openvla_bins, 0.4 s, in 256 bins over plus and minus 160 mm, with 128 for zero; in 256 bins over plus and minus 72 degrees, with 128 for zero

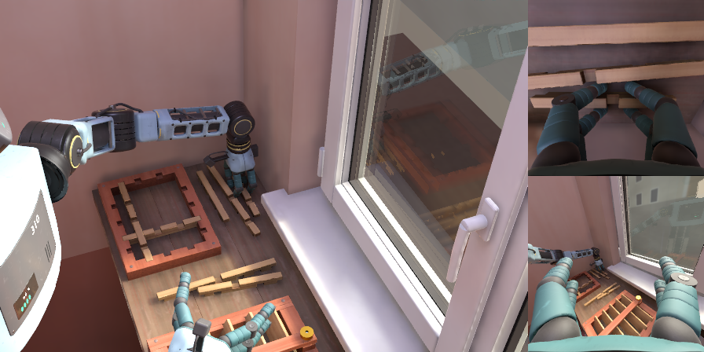R -59 188 1062, 31 -58 75, 94 32 -13, 112, tips 19 -66 131, 19 66 131, -19 66 131, -19 -66 131. L -62 26 1865, 0 73 68, -38 -63 68, 22, tips 19 19 131, 19 -19 131, -19 -19 131, -19 19 131. Base. Camera 2076, 1 -74 -67

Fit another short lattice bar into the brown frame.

128 128 128 128 128 128 255 128 128 128 128 128 128 128 128 128 128 128 128 130 117 118 128 115 116 50 128 128 128 128 128 128 128 128 128 128 128 128 128 128 128
